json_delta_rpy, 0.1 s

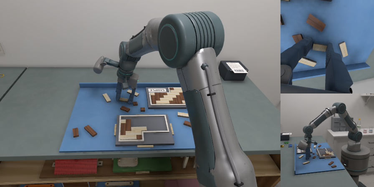R 649 106 28, 10 18 -98, 47 86 20, 43. Base. Camera -37 245 597, 75 -26 -61, -30 -95 4

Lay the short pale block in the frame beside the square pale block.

{"arm": {"position": {"x": -0.4, "y": -0.3, "z": -0.7}, "rotation": {"roll": 0.4, "pitch": -0.1, "yaw": -0.5}, "grip": 0.42}}
